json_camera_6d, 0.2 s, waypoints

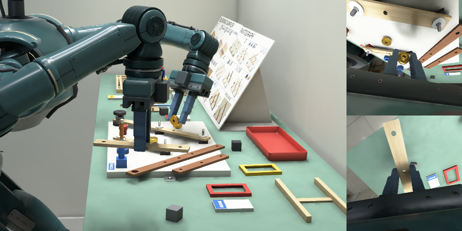R -56 47 1033, -3 97 24, 16 -23 96, 24. L 11 6 1484, -34 92 -18, 78 17 -60, 25. Base. Camera 442, 2 -97 -25
{"right": {"position": [-0.056, 0.047, 1.033], "rotation": [-0.987, -0.066, 0.147, 0.159, -0.232, 0.960], "gripper": 0.024}, "left": {"position": [0.011, 0.006, 1.484], "rotation": [0.528, 0.340, 0.778, 0.780, 0.170, -0.603], "gripper": 0.025}, "base": [0.000, 0.000, 0.000]}

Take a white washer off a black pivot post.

{"right": {"position": [-0.056, 0.047, 1.033], "rotation": [-0.988, -0.064, 0.142, 0.153, -0.230, 0.961], "gripper": 0.019}, "left": {"position": [0.006, 0.045, 1.494], "rotation": [0.380, 0.548, 0.745, 0.831, 0.152, -0.536], "gripper": 0.018}, "base": [0.000, 0.000, 0.000]}
